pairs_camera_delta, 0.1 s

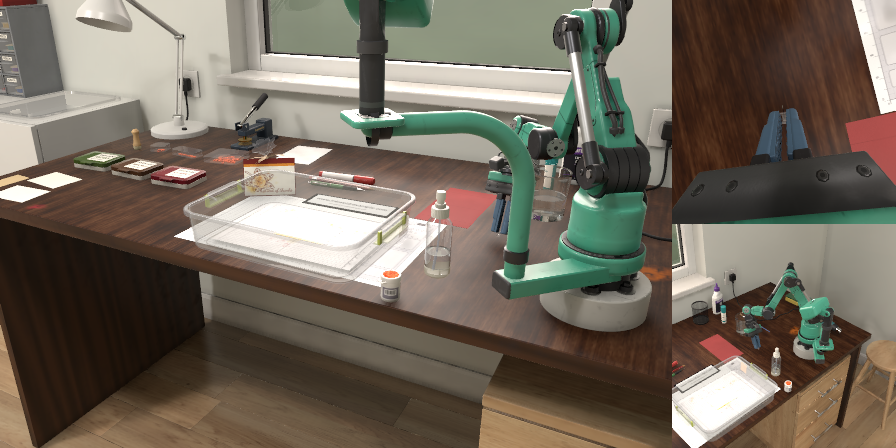R 295 5 1091, -22 97 3, -83 -21 53, 6. Camera 458, -1 -92 -39

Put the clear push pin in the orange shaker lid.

position x=-29 y=-29 z=+24 rotation rx=+0.1 ry=+7.4 rz=+3.1 grip=-6
